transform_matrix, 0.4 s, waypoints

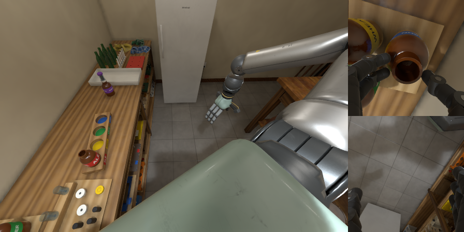R 361 -502 1098, 0 -1 -100, 0 100 -1, 126, tips 0 -75 145, 23 74 147, 0 74 147, -23 74 147. L 361 747 1021, -1 0 -100, 25 97 0, 46, tips 0 32 145, 23 -31 146, 0 -31 146, -23 -102 129. Base. Camera 118 -38 1656, 52 -32 -79, -52 -85 0
right matrix: -1.000 0.001 -0.002 0.361 0.001 1.000 -0.012 -0.502 0.002 -0.012 -1.000 1.098; gripper: 0.126; thumb: 0.000 -0.075 0.145; index: 0.023 0.074 0.147; middle: 0.000 0.074 0.147; ring: -0.023 0.074 0.147
left matrix: -0.969 0.248 -0.006 0.361 0.248 0.969 0.001 0.747 0.006 0.000 -1.000 1.021; gripper: 0.046; thumb: 0.000 0.032 0.145; index: 0.023 -0.031 0.146; middle: 0.000 -0.031 0.146; ring: -0.023 -0.102 0.129
base: 0.000 0.000 0.000

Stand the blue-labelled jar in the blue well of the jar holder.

right matrix: -1.000 0.001 -0.002 0.360 0.001 1.000 -0.010 -0.501 0.002 -0.010 -1.000 1.098
left matrix: -0.968 0.249 -0.001 0.362 0.249 0.968 0.002 0.747 0.002 0.002 -1.000 1.017; gripper: 0.033; thumb: 0.000 0.025 0.145; index: 0.023 -0.023 0.146; middle: 0.000 -0.025 0.146
